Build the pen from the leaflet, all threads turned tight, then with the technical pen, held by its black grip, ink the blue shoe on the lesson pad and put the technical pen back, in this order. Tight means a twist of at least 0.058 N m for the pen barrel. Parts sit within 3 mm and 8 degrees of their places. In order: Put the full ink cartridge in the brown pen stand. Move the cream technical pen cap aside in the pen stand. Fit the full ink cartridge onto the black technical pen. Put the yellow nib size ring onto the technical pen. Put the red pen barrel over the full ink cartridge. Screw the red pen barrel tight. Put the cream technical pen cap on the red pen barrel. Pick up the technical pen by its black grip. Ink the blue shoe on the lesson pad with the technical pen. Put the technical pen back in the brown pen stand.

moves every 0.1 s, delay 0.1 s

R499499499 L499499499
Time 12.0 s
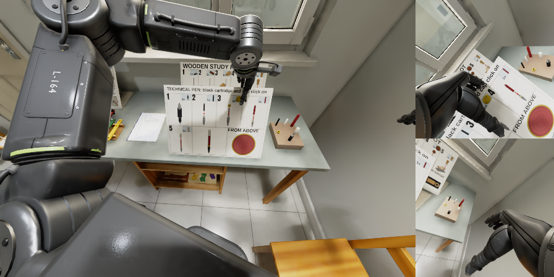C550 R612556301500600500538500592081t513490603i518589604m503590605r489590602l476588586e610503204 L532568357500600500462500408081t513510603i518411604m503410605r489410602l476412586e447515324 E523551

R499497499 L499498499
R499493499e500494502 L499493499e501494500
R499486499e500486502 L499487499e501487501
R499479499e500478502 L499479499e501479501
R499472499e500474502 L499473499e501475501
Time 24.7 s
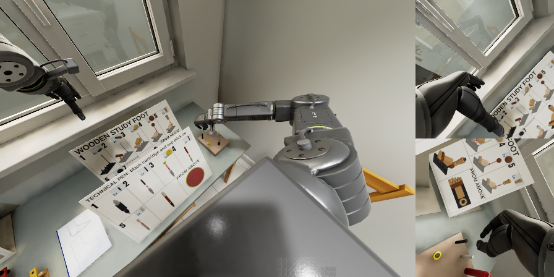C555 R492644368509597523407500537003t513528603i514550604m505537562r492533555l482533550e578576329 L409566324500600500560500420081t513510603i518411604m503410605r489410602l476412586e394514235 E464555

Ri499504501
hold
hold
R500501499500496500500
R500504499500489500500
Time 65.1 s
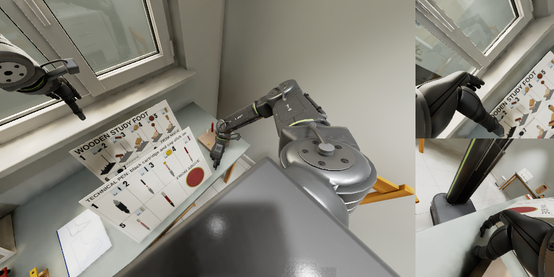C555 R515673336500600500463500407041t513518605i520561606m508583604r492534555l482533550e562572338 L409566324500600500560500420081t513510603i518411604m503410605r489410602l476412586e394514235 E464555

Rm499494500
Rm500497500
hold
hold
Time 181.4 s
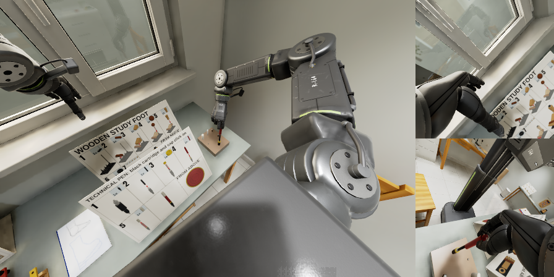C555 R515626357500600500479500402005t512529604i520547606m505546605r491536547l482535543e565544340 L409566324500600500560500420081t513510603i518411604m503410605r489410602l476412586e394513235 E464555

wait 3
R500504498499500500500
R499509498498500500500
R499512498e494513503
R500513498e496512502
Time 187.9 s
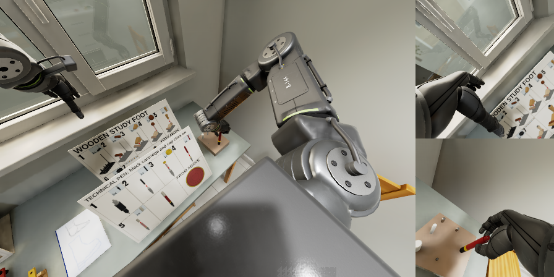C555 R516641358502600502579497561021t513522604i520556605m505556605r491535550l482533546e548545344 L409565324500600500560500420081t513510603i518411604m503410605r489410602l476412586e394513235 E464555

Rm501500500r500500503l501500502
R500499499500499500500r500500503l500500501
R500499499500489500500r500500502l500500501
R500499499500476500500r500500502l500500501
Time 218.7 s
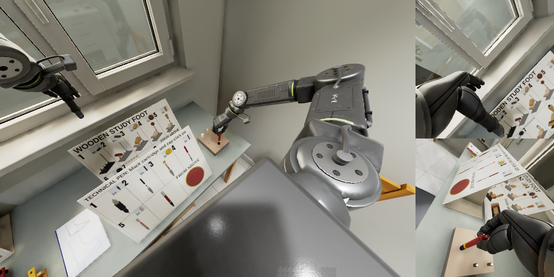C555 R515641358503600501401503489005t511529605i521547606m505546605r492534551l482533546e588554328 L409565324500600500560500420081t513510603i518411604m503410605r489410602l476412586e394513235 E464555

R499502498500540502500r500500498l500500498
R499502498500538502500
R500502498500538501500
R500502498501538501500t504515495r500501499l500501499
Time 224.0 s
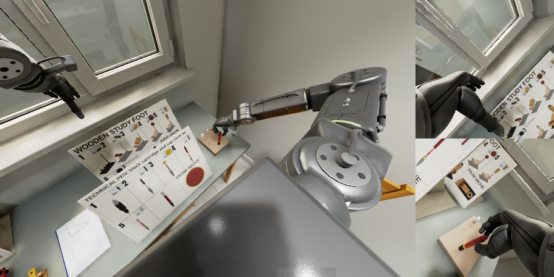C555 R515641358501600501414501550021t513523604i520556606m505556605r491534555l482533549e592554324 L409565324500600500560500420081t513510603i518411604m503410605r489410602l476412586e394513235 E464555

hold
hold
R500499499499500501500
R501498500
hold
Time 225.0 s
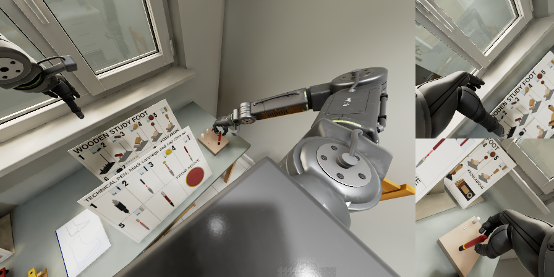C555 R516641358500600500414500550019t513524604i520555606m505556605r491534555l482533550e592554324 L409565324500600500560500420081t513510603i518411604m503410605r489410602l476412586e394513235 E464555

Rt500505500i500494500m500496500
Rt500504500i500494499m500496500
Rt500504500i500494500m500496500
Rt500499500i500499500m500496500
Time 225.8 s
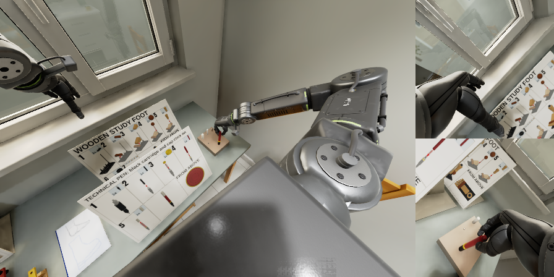C555 R516641358500600500414500550008t512526605i520549606m505545605r491534556l482532550e592554324 L409565324500600500560500420081t513510603i518411604m503410605r489410602l476412586e394513235 E464555

Rt501510497i499495498m500499498r500500499l500501499
Rr500500497l500500498
Rt501510497i499495498m500497498
Rt501511497i499494498m499496498l501500498
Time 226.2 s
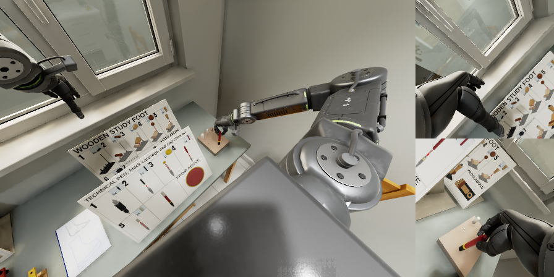C555 R516641358500600500414500550006t512528604i520548605m506546604r491534553l482533549e592554324 L409565324500600500560500420081t513510603i518411604m503410605r489410602l476412586e394513235 E464555

Rm499495498r500500498l501501498
Rt502511497i498493498r500500498
Rr500500498l500500498
Rr500500498l500500498
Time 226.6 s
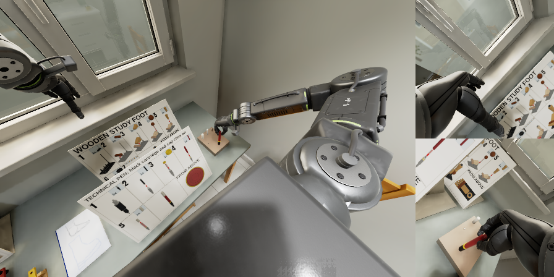C555 R516641358500600500414500550005t512529604i520548606m505545604r491534551l482533546e592554324 L409565324500600500560500420081t513510603i518411604m503410605r489410602l476412586e394513235 E464555

hold
R500500499m500497499r500501498l500500498
R500501499
R500502498
R500503498500506500500i499492497r500501498l500501499
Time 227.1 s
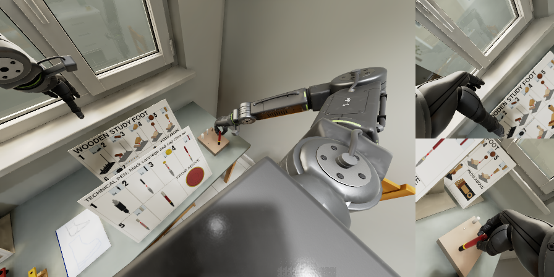C555 R516641358500600500414500550005t512529604i520548606m505545604r492535549l482533544e592554324 L409565324500600500560500420081t513510603i518411604m503410605r489410602l476412586e394513235 E464555

R500503498500517500500t502513496i498491497m500496498
R501503498500532500500t503514495i498491496m500495497
R501503499500546500500t503515494r500501499l500501500
R501503499500555500500
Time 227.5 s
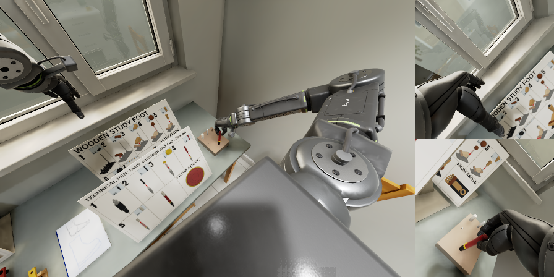C555 R516641358500600499433501574004t511529604i520547605m505545604r492536547l482534543e592555325 L409565325500600500560500420081t513510603i518411604m503410605r489410602l476412586e394513235 E464555

R500503499500559500500m500495498
R500504499501560500500
R500504499501560499500
R500505497500555499500e458510526
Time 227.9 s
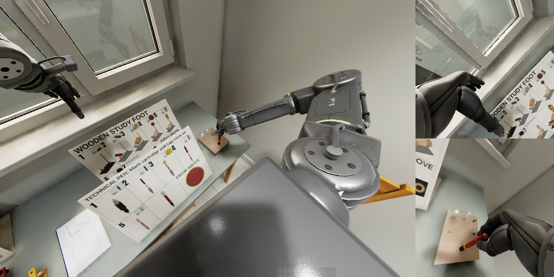C555 R516642359499600500497500600003t511530603i520547605m505544604r492536547l481535543e583560331 L409565325500600500560500420081t513510603i518411604m503410605r489410602l476412586e394513235 E464555

R499505496499546499500e449490530
R500505497500537499500e443475530
R502505500500533498500t504514496e444469526
R503505501500533498500e448473520
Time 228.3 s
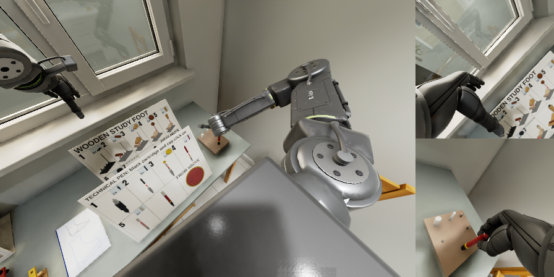C555 R515642358498600500545501590003t511530603i521548605m505544604r492536547l481535543e567554341 L409565325500600500560500420081t513510603i518411604m503410605r489410602l476412586e394513236 E464555

R503505500500535498500e452480515
R502505499500528499500e464488509 Le501500501
hold
Rt507514495i497490496
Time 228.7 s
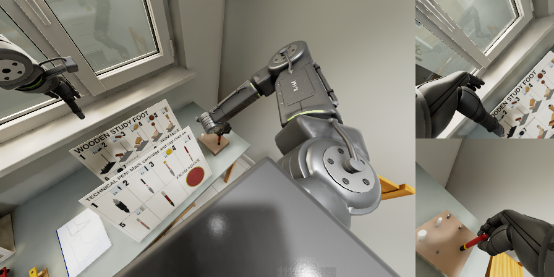C555 R516642358499600501571500570003t510530604i520547605m505544604r492536547l481535543e555548344 L409566325500600500560500420081t513510603i518411604m503410605r489410602l476412586e395513235 E464555

hold
hold
R501503499t507513496i498491497
R501501499t503506499i499496499m500498499
R501500499t500499500i500500499m500501500
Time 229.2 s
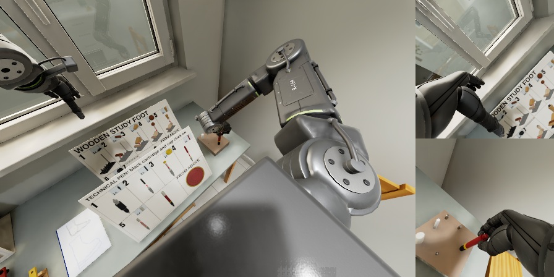C555 R516642358500600500572500570003t510530604i520547605m505544604r492536547l481535543e554548344 L409565325500600500560500420081t513510603i518411604m503410605r489410602l476412586e395513235 E464555

R501499499i500501500e496497501 Le501500501
Rt500499500i500502500m500502500
Rt501498500i500502500m500503500
Rt501496500i500504500m500504500
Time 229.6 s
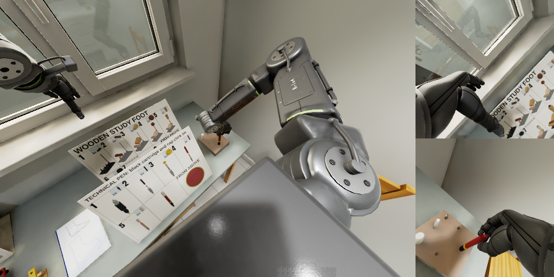C555 R516642357500600500572500569007t509528604i520550605m505546604r492536547l481535543e554547343 L409565324500600500560500420081t513510603i518411604m503410605r489410602l476412586e395512234 E464555

R500499499t502492500i500507500m500510501r500499504l501498502
Rt502494500m500509501r500499503l500499502
Rt502497501m500507501r500498505l500499505
Rr500500503l500499504
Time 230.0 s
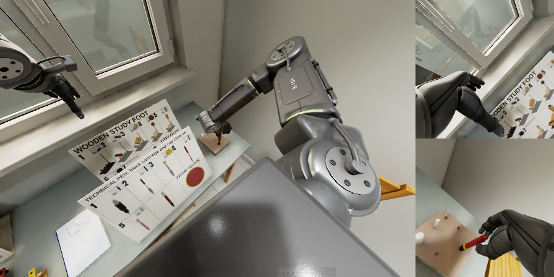C555 R516642357500600500572500569022t511521604i520556605m505556605r492535550l482534545e554547343 L409565324500600500560500420081t513510603i518411604m503410605r489410602l476412586e395512235 E464555

Rr500501503l500500502
Rr500500502l501500501
Rl501500501
hold
Rt500502500r500499502l500500502
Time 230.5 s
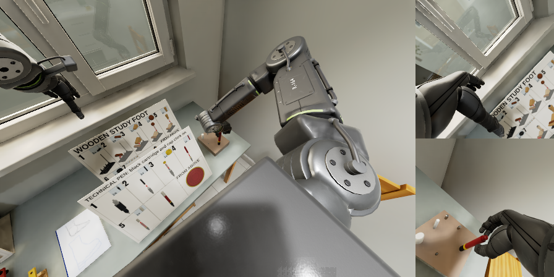C555 R516642357500600500572500569022t512522605i520557605m505557605r492534555l482533550e554547343 L409565324500600500560500420081t513510603i518411604m503410605r489410602l476412586e395512235 E464555

Rt500501500i500499500m500499500r500500501
Rr500500501l500500501
hold
R500499499500498500500
R500499499500488500500
R500499499500476500500
R500499499500461500500e533506492
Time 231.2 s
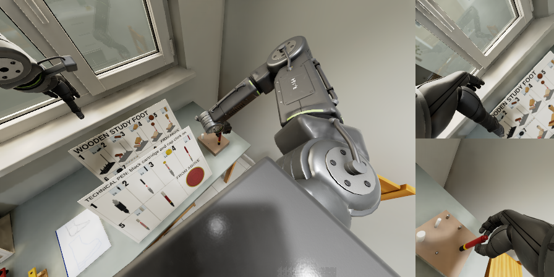C555 R516641358500600500563500578021t512522605i520556605m505556605r492534555l482533550e556546343 L409565324500600500560500420081t513510603i518411604m503410605r489410602l476412586e395512234 E464555

R500499499500450500500e553516484 Le500501500
R500499499500443500500e567524474
R501499499500441501500e569524466
R501498500501440501500e564520462 Le498504502
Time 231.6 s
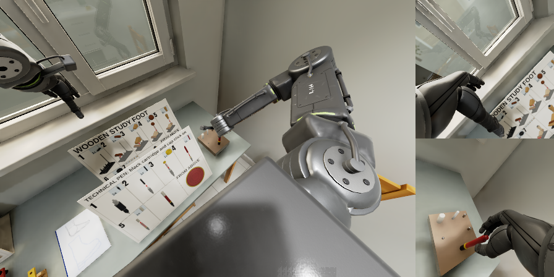C555 R515641357501600498506502600021t512522605i520556605m505556605r492534555l482533550e575552336 L409564324500600500560500420081t513510603i518411604m503410605r489410602l476412586e395512234 E464555

R501497501501440501500e554511463
R501498501502440501500
R500498500501442501500
R500498499501448502500
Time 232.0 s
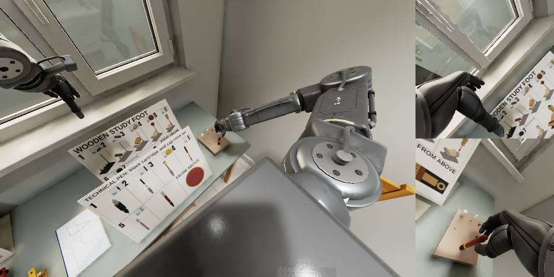C555 R516642358502600499439502579021t512522605i520556605m505556605r492534555l482533550e590555326 L409565324500600500560500420081t513510603i518411604m503410605r489410602l476412586e394513235 E464555

R500497500500458502500
R499497501500474502500e503500496
R499498501500488502500
hold
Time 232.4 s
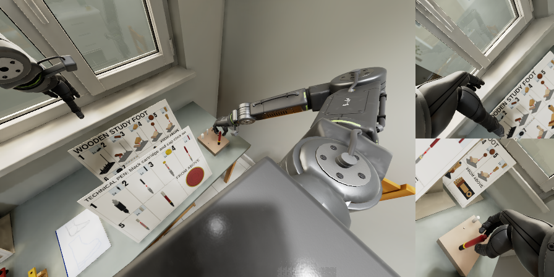C555 R515641358501600500414501551021t512522605i520556605m505556605r492534555l482533550e592554324 L409565324500600500560500420081t513510603i518411604m503410605r489410602l476412586e394513235 E464555

hold
hold
R500499498
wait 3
R500499499501500500500t500506500i500496500m500495500
R501499499
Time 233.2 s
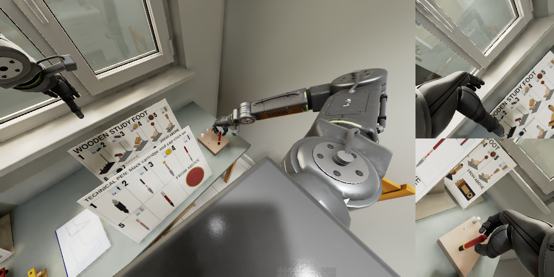C555 R515641358500600500414500550021t512522605i520556605m505556605r492534555l482533550e593554324 L409565324500600500560500420081t513510603i518411604m503410605r489410602l476412586e394513235 E464555

Rt500506500i500496500m500495500
Rt500506500i500495500m500495500
Rt500505500m500495500
Rt500501500i499500500m500495500
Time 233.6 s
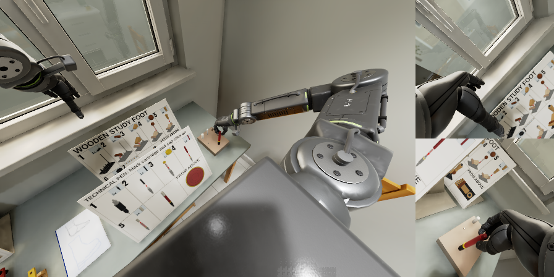C555 R516641358500600500414500550008t512529605i521551605m505549605r492534555l482533550e593554323 L409565324500600500560500420081t513510603i518411604m503410605r489410602l476412586e394513235 E464555

Rm500495500
Rt501503499i499498500
Rt501511497i499495499m500498498l500500499
R500501498t501515495i499493498m500496497r500500497l500500498
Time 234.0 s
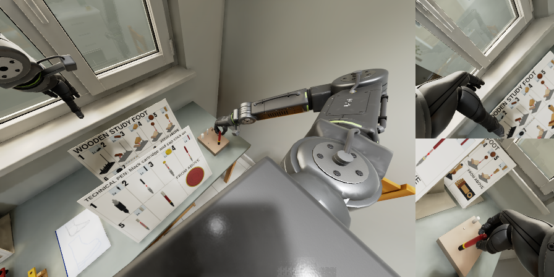C555 R516641358500600500414500550006t513529605i520551606m505545606r492534555l482533550e593554323 L409565324500600500560500420081t513510603i518411604m503410605r489410602l476412586e394513235 E464555

Ri499492497l501500498
R500502498500501500500m499496498l501500498
R500502498500511500500t502513496i499491497r500500498l501500498
R500503499500524499500t502514495i498490497m499495498r500500498l500500498
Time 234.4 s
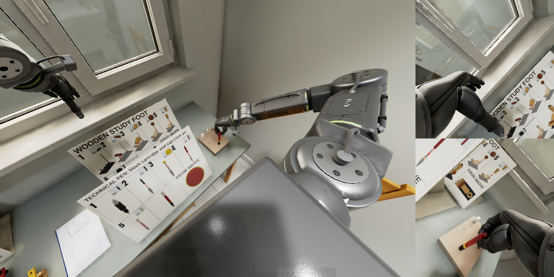C555 R516641358500600500414500551003t512532604i520551606m505544604r492534553l483533548e593554324 L409565324500600500560500420081t513510603i518411604m503410605r489410602l476412586e394513235 E464555

R500502499500540499500t503516494i498489496r500500498l500500498
R500502500500551500500i497488496m500498499r500500498l500500498
R500503500501557501500t505515494r500500498
R500503500501560501500t507514494r500500498l500501498
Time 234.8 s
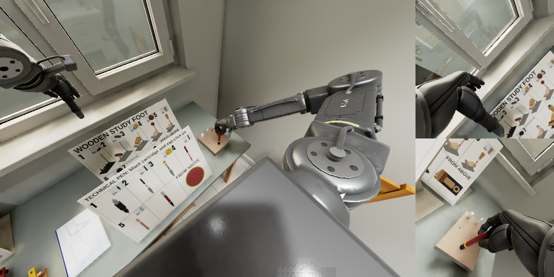C555 R516641358501600499446501584000t509534604i521551606m504542603r492534550l482533545e590557326 L409565325500600500560500420081t513510603i518411604m503410605r489410602l476412586e394513235 E464555

R501503499501560500500e464514525
R501504498501559499500
R500505497500551499500t509513495m501500500r499501499l500501499e451498530
R500505497500542499500e445478532
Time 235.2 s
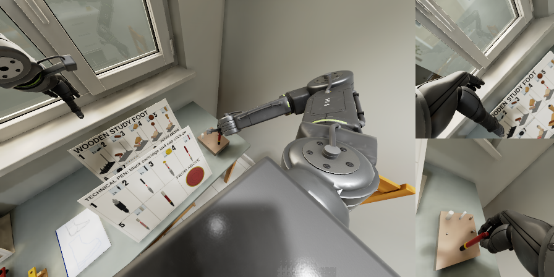C555 R516641358499600500513500599000t508536603i521551606m504541603r492534548l482534544e578560334 L409565325500600500560500420081t513510603i518411604m503410605r489410602l476412586e394513235 E464555

R501504499500536498500t511513495m500501501e442467530
R503503501500534498500t510511496i497487495m500498499r500501499e443468524
R503502501500535498500t505512495i498489496e449475517
R501500500500531499500t500508497r500501499e459482511 Le501499501
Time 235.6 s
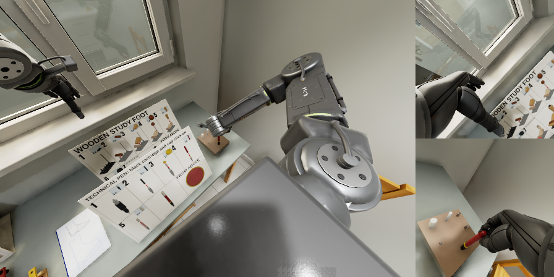C555 R516643357499600500554501584000t515542601i519545604m505542603r491535547l482535543e560551342 L409565324500600500560500420081t513510603i518411604m503410605r489410602l476412586e394513235 E464555

R500498499500521499500t500507497
hold
Ri499495498
hold
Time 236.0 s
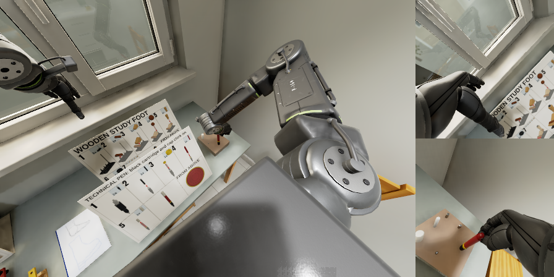C555 R517643357500600500572500570000t514542601i520546604m505542603r491536547l482535543e554548344 L409565324500600500560500420081t513510603i518411604m503410605r489410602l476412586e394513235 E464555

hold
R502497497500495500500t500506497i498495498
R504495495500490500500t499500500i499497499m500501500r500499503l500500501
R505492495500485500500t499492502i500500501m500504501l501498505
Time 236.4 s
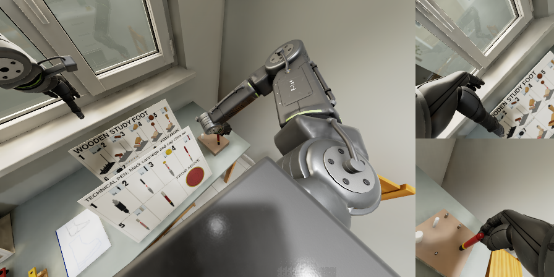C555 R517643357500600500570500572000t514542601i520547604m505542603r491536547l482535543e556548343 L409565324500600500560500420081t513510603i518411604m503410605r489410602l476412586e394513235 E464555

R505489497500482500500t498488503i501502501m500507502r500498507l500499504
R503486499500480500500r500499505
R502484500500480500500t499493502i500501500r500500503l500500501e526495492
R501484500500480500500t500498501m500501501r500500502l500500501e529500490
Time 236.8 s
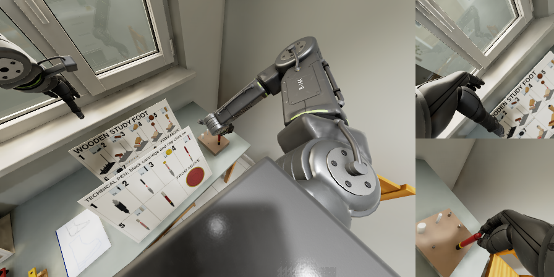C555 R518639356500600500553500585004t512531604i520549606m505548605r492534554l482534547e563545341 L409565324500600500560500420081t513510603i518411604m503410605r489410602l476412586e394513235 E464555

R501484501500481500500l500500501e532504488
R501485501501481500500l500500501e532505487
R500485501501483500500r500500501l500500501e528507487
R501490500501488500500e521505490
